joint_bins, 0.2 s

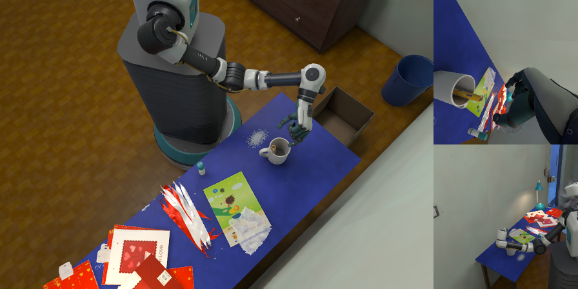R joints 44 -11 69 -70 -107 17, 507 -292 208, -57 -48 -67, 64 -77 0, 41, tips 15 8 124, 15 86 126, 6 43 74, -10 40 66, -21 39 60. Torso joints 279. Camera 440 -782 1205, -15 36 -92, 96 28 -5

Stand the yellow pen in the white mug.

done
